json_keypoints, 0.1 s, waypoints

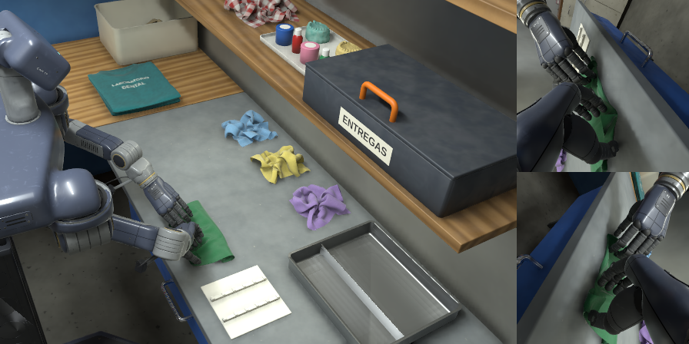R 363 -55 17, 50 0 -86, 7 100 3, 40, tips 15 19 124, 21 74 126, 4 74 125, -12 75 122, -27 77 109. L 366 94 16, 50 -1 -86, -4 100 -3, 48, tips 15 -15 124, 20 -78 125, 4 -79 125, -13 -79 121, -28 -80 109. Base. Camera 13 -1054 1126, 37 69 -62, 89 -45 4
{"right": {"points": [302.7, -54.3, 120.2, 361.2, -84.7, 15.5, 365.1, -24.7, 17.5], "thumb": [15.0, 19.1, 124.4], "index": [20.8, 74.2, 125.5], "middle": [4.1, 74.4, 125.1], "ring": [-12.5, 74.6, 122.0], "little": [-27.4, 76.6, 109.4]}, "left": {"points": [305.3, 95.0, 119.6, 364.3, 127.9, 14.7, 367.0, 59.9, 17.0], "thumb": [14.9, -15.4, 124.3], "index": [20.4, -78.4, 125.1], "middle": [3.7, -78.6, 125.3], "ring": [-12.8, -79.2, 121.3], "little": [-28.1, -80.5, 109.2]}, "base": [0.0, 0.0, 0.000]}

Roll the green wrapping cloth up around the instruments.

{"right": {"points": [297.1, -55.1, 118.9, 355.3, -85.9, 14.2, 359.2, -26.3, 15.9], "thumb": [15.1, 18.2, 124.3], "index": [21.4, 74.6, 125.7], "middle": [4.2, 74.1, 124.9], "ring": [-12.3, 74.0, 122.0], "little": [-27.6, 76.4, 108.8]}, "left": {"points": [299.6, 95.6, 119.1, 358.5, 129.1, 14.2, 361.1, 60.7, 16.2], "thumb": [15.2, -14.8, 124.5], "index": [21.3, -78.9, 125.6], "middle": [3.7, -78.6, 125.2], "little": [-28.0, -80.6, 109.2]}, "base": [0.4, -0.5, 0.000]}
